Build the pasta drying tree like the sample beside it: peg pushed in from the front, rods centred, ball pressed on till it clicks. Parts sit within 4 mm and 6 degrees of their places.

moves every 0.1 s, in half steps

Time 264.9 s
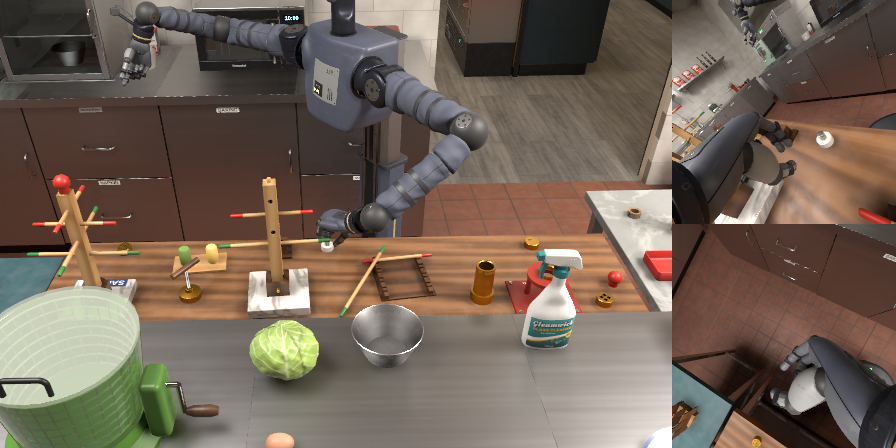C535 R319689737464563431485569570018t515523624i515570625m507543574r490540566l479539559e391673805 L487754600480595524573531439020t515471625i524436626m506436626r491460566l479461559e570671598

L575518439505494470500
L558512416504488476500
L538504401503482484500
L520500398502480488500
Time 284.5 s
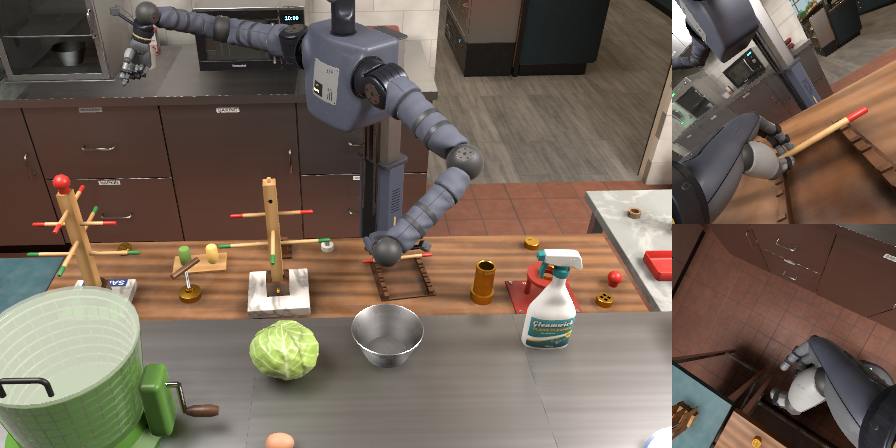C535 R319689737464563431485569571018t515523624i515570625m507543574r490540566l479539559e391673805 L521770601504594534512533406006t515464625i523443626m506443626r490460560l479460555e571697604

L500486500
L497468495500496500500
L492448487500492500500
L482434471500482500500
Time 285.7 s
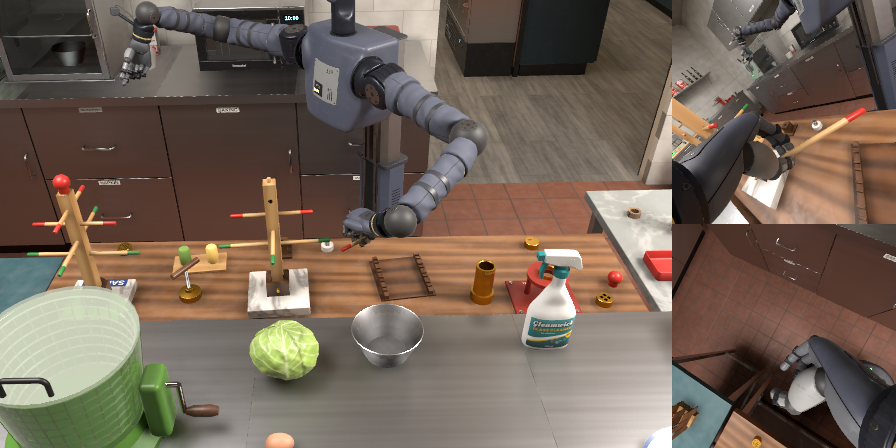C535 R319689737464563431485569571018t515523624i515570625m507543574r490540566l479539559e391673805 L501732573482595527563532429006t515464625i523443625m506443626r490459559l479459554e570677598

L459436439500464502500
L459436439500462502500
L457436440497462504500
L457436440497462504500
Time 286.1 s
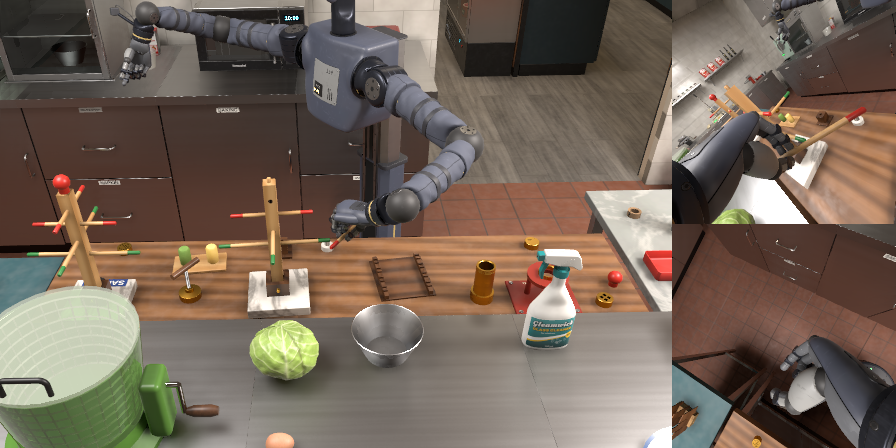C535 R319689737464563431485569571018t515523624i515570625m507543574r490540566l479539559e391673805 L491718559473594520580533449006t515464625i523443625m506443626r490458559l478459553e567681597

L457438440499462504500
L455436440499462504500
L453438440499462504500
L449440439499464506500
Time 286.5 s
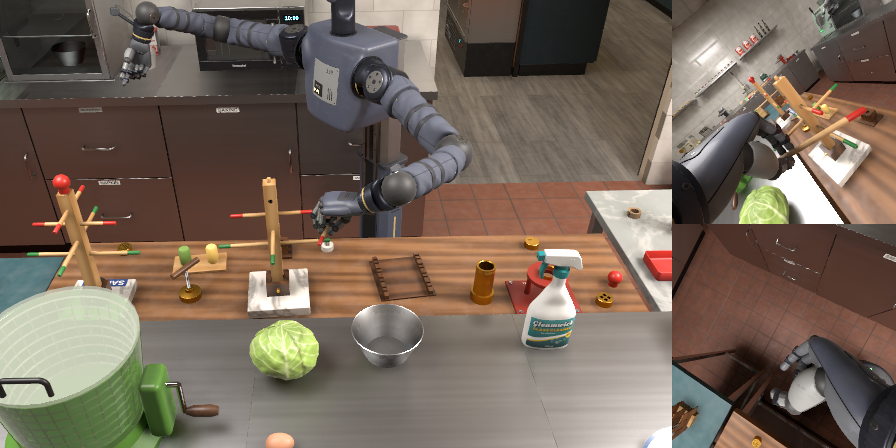C535 R319689737464563431485569571018t515523624i515570625m507543574r490540566l479539559e391673805 L481704545466593511590536474006t515464625i523443625m506443626r490458559l478459553e561685594

L447442437499464506500
L441446436501464508500
L433454435502464512500
L428478444503472517500
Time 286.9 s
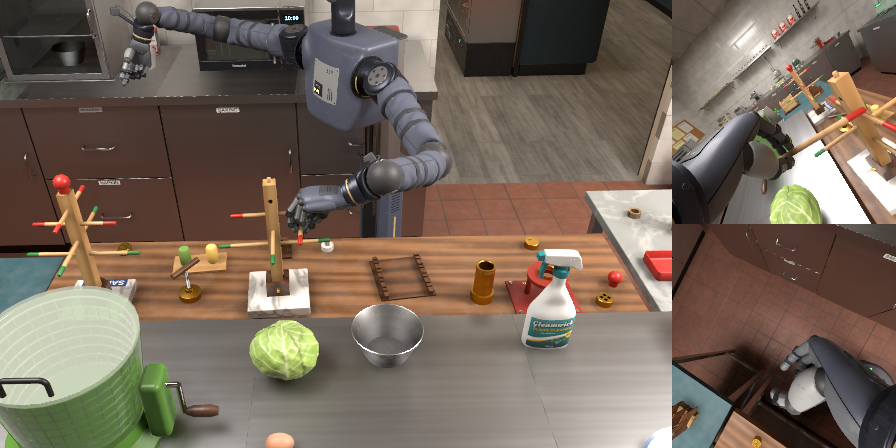C535 R319689737464563431485569571018t515523624i515570625m507543574r490540566l479539559e391673805 L467693531457590503590543499006t515464625i523443625m506443626r490458559l478459553e548687590

L422512457506486525500
L429532477506494525500e452532498
L449532500503498519500e485528506
L473520514502500512500
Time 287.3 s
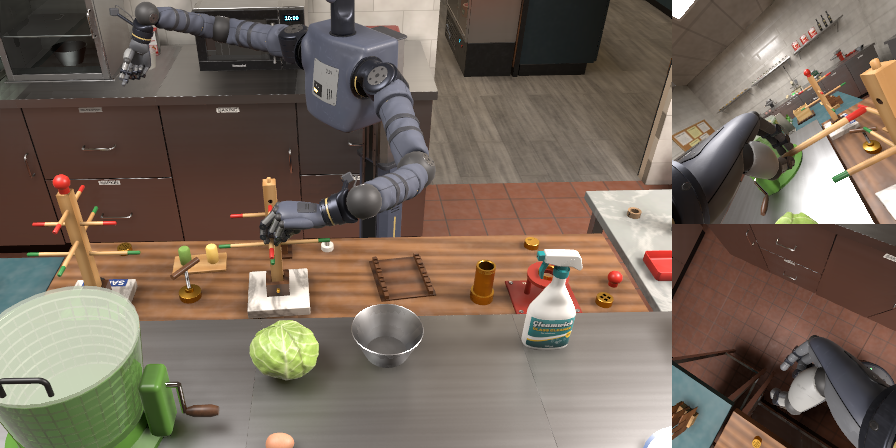C535 R319689737464563431485569571018t515523624i515570625m507543574r490540566l479539559e391673805 L452698528444582505583556505006t515464625i523443625m506443626r490458559l478459553e538693589

L491506519
L500500514
L501500506
hold
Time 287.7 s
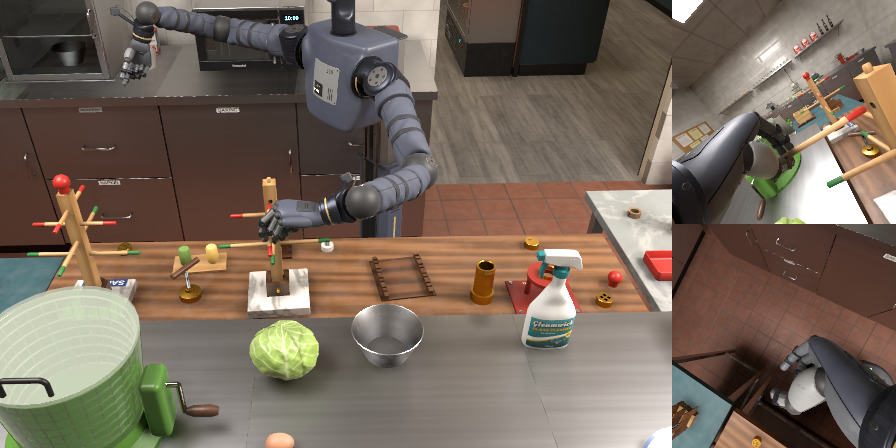C535 R319689737464563431485569571018t515523624i515570625m507543574r490540566l479539559e391673805 L452698530442582505582557505006t515464625i523443625m506443626r490458559l478459553e539695590

hold
hold
L501500504500502500500
L501498506498504500500t499493498
L499498506
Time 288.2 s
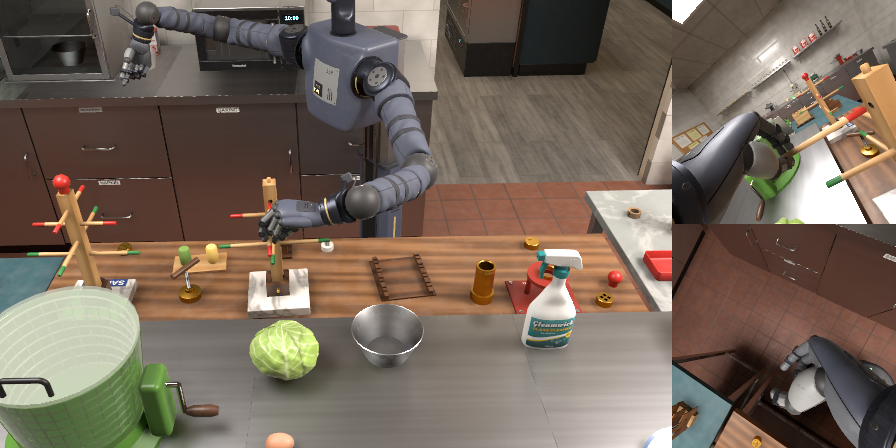C535 R319689737464563431485569571018t515523624i515570625m507543574r490540566l479539559e391673805 L452698531443582506582557503006t515464625i523443625m506443626r490458559l478459553e539695590

L499500504500502500500
hold
hold
hold
L500496502
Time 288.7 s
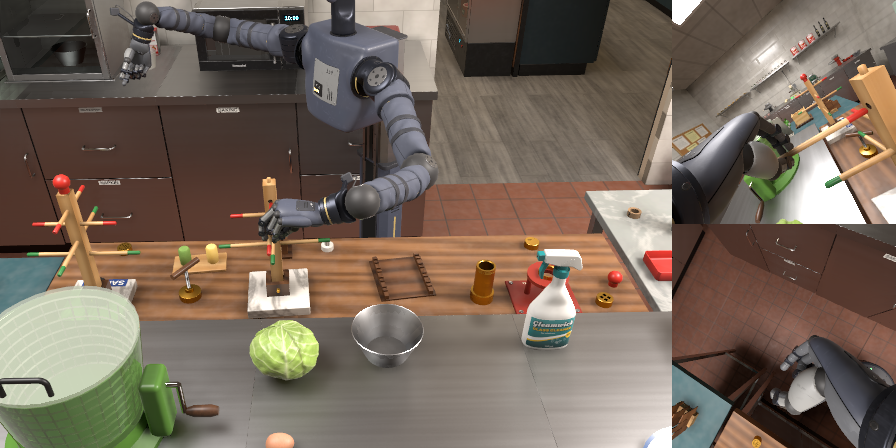C535 R319689737464563431485569571018t515523624i515570625m507543574r490540566l479539559e391673805 L452698531443582506582557503006t514464625i523443625m506443626r490458559l478459553e539695590

L497494504
L497496504
L499500506
L500500510
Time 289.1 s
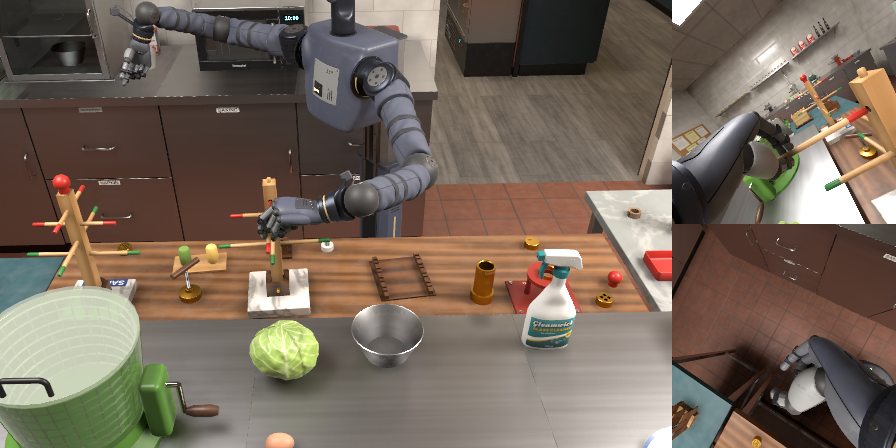C535 R319689737464563431485569571018t515523624i515570625m507543574r490540566l479539559e391673805 L452698532443582506582557503006t514464625i523443625m506443626r490458559l478459553e540695590

L500500514
hold
hold
hold
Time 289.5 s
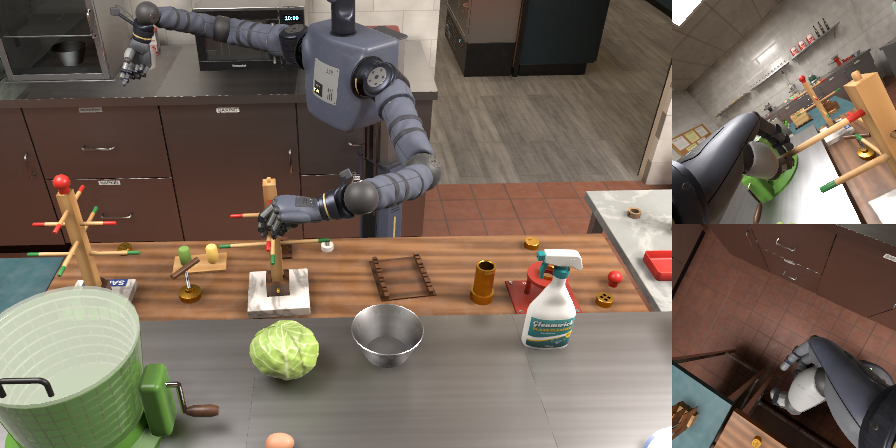C535 R319689737464563431485569571018t515523624i515570625m507543574r490540566l479539559e391673805 L451698534443582506582557503006t514464625i523443625m506443626r490458559l478459553e542695590

hold
L501500508
L501502518500498500500
L502502527502496500500
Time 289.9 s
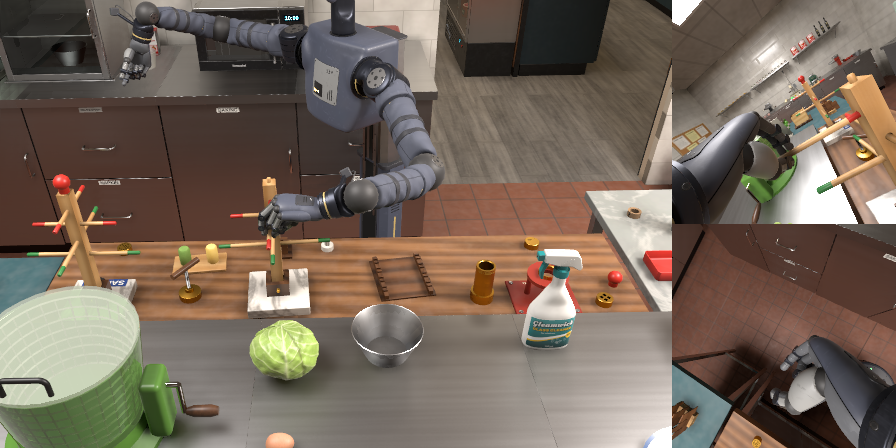C535 R319689737464563431485569571018t515523624i515570625m507543574r490540566l479539559e391673805 L452698537443582506582557504006t514464625i523443625m506443626r490458559l478459553e544696591

L500500536
L498500550
L494500564
L495500572
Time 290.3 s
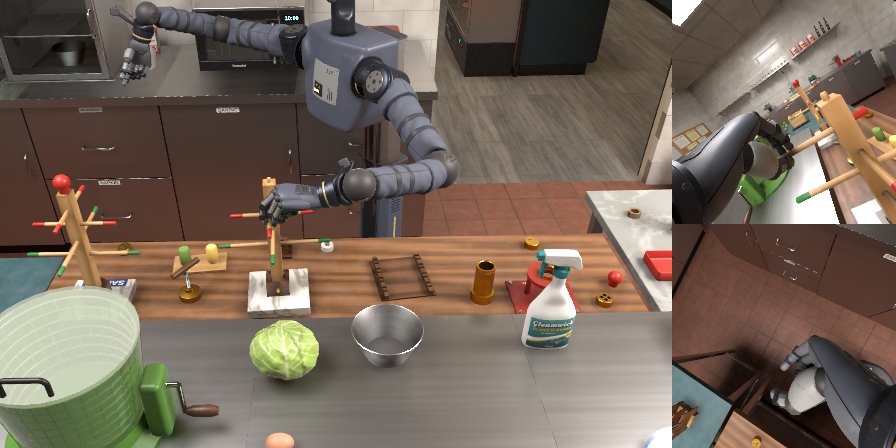C535 R319689737464563431485569571018t515523624i515570625m507543574r490540566l479539559e391673805 L451698549442582506582557505006t514464625i523443625m506443626r490458559l478459553e553696594

L495500572
L497500558e541476513
L497500542
L498500526
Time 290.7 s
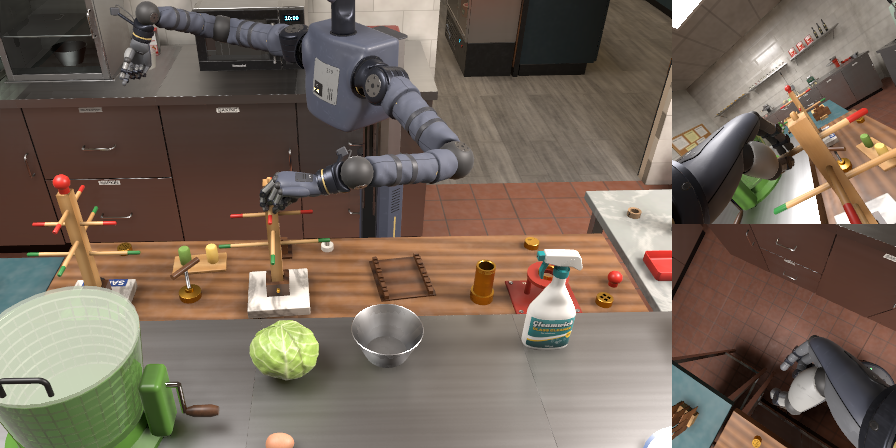C535 R319689738464563431485569570018t515523624i515570625m507543574r490540566l479539559e391672805 L450698560442582506582557504006t514464625i523443625m506443626r490458559l478459553e562691597

L497500516
hold
hold
hold
Lt500497499i500501500m500502499
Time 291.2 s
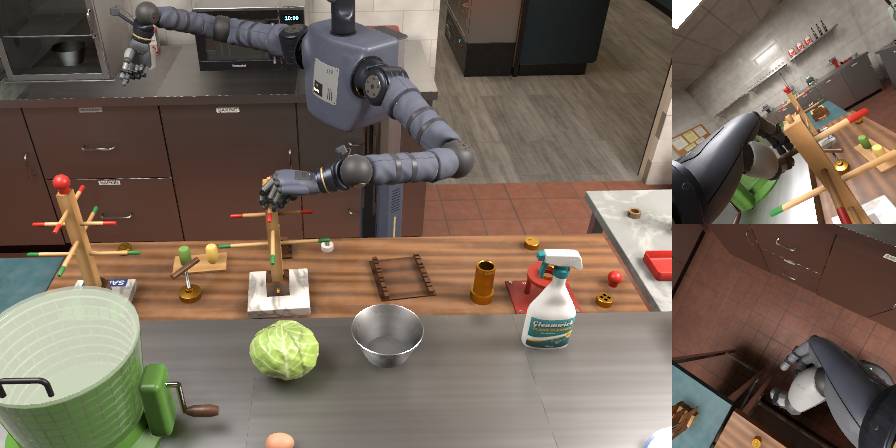C535 R319689737464563431485569571018t515523624i515570625m507543574r490540566l479539559e391672806 L450698562442582506582557505006t514464625i523443625m506443626r490458559l478459553e563690597

Lt500499500i500499500m500501500
L502500500t500501500i500498500m500498500
Lt500503500i500497500m500497500
Lt500504500i500496500m500496500
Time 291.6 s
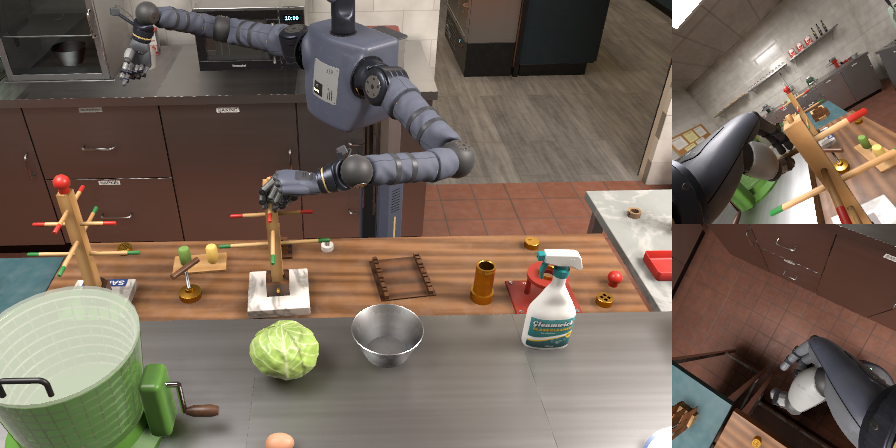C535 R319689737464563431485569571018t515523624i515570625m507543574r490540566l479539559e391672806 L450698562442582506582557505011t514466625i523440626m507440626r490458559l478459553e563690597

Lt500507500i500493500m500492500r500500502l500500501
Lt500514499i500486500m500486499
Lt501518499i500481500m500482499l500500502
Li500487500r500500502
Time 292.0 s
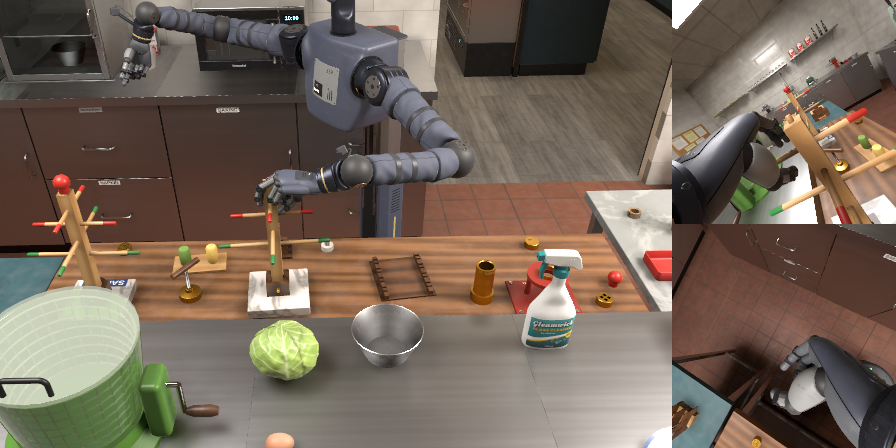C535 R319689737464563431485569571018t515523624i515570625m507543574r490540566l479539559e391672806 L450698562442582506582557505044t515482624i524423626m507423626r490458561l478459555e563690597

Ll500500502
Lr500500502
Lr500500502l500500502
Lr500500502
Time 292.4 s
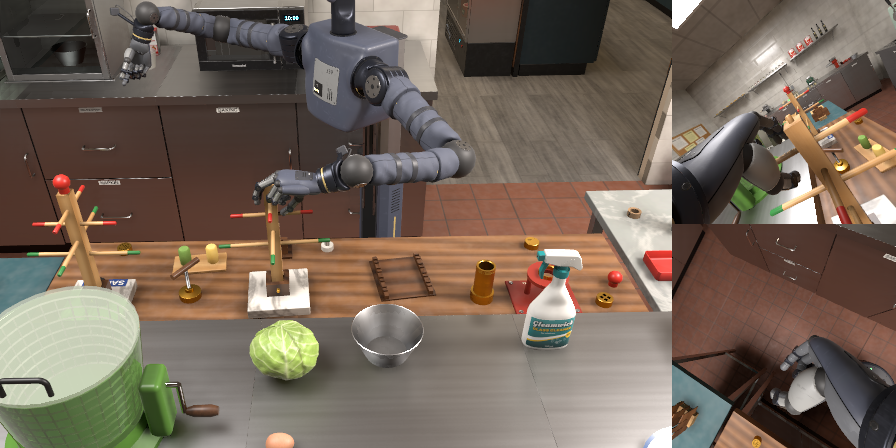C535 R319689737464563431485569571018t515523624i515570625m507543574r490540566l479539559e391672806 L450698562442582506582557505052t515487624i524420626m507419626r490458564l478460557e563690597

hold
Lr500501501l501500501
Lr500501501
L500498500
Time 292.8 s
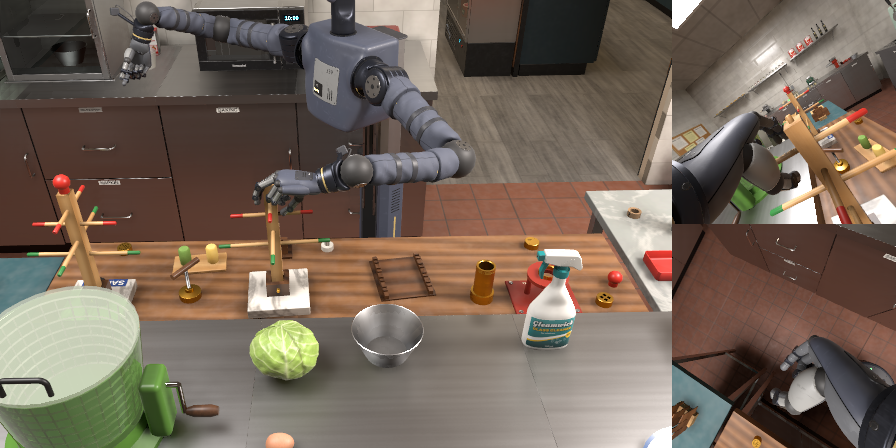C535 R319689737464563431485569571018t515523624i515570625m507543574r490540566l479539559e391672806 L450698562442582506582557505052t515487624i524420626m507419626r490459565l478460558e563690597

Lr500501501l500501501
L504496499
L508490499
L521486495498496498500l501501501
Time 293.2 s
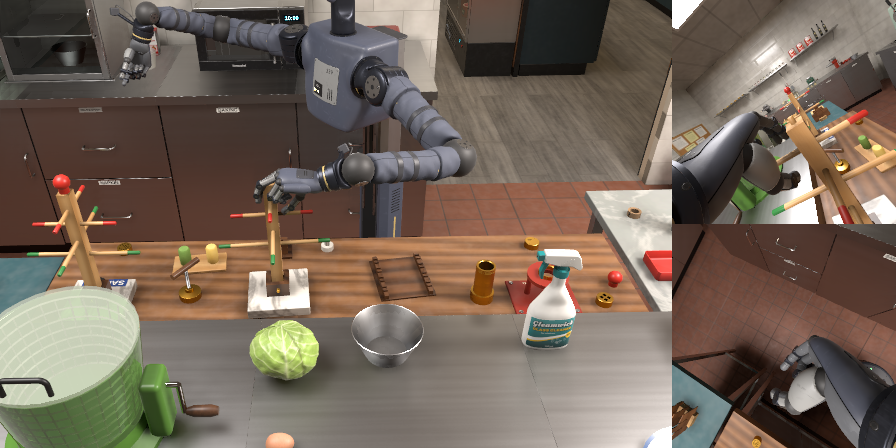C535 R319689737464563431485569571018t515523624i515570625m507543574r490540566l479539559e391672806 L451697561443582506582557505052t515487624i524420626m507419626r490460566l478461559e564690597

L541488486497492493500
L556506477496486487500
L566534468493478481500
L571554459492472476500
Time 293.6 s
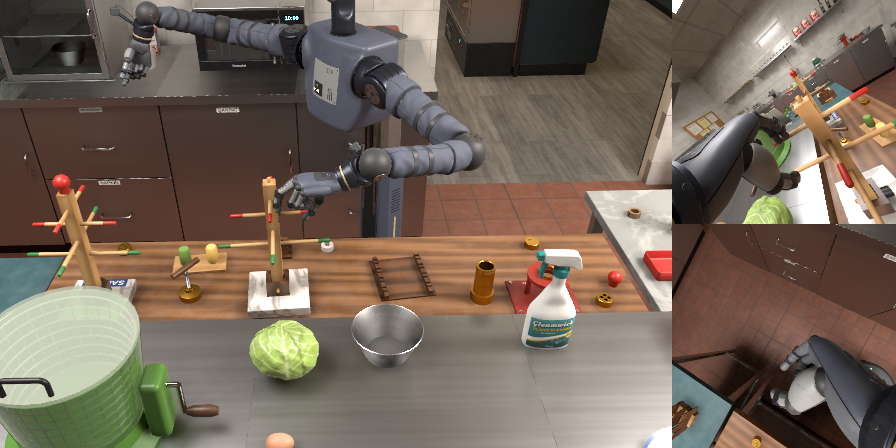C535 R319689738464563431485569570018t515523624i515570625m507543574r490540566l479539559e391672806 L465701555452588495587548514052t515487624i524420626m507419626r490460566l479461560e571688601

L572562455492470476500
L568558456491474478500
L559552463493476481500
L545540473495480483500
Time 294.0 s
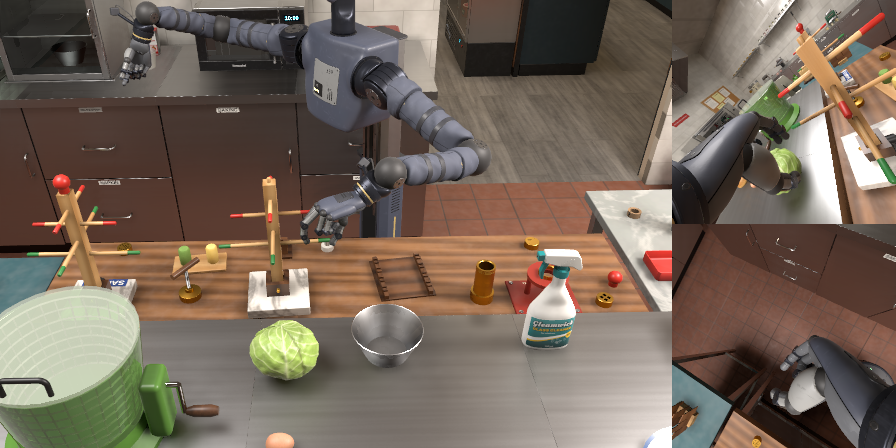C535 R319689737464563431485569571018t515523624i515570625m507543574r490540566l479539559e391672806 L479713545468593482589536529052t515487624i524420626m507419626r490460566l479461560e576695607

L529526482496488487500
L516514490499494494500
hold
hold
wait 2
